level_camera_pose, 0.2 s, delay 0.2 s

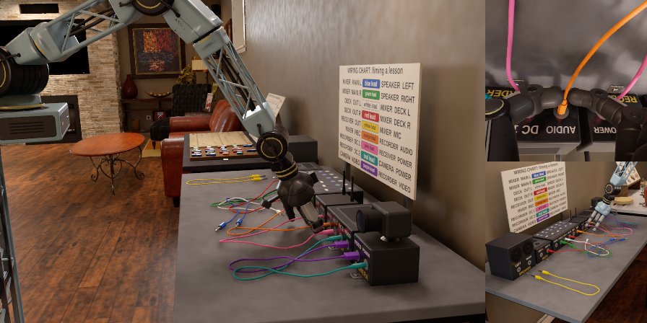R 185 436 1179, 41 90 13, -20 -5 98, 4, tips 0 -15 157, 30 114 166, 0 12 159, -30 115 165. Camera 469, -1 20 98, 100 3 0
R546609545541590513480495598004t500500500i500500500m500500500r500500500

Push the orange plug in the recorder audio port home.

R545604545540591513480495598018t500493502i500511491m500507501r500510492
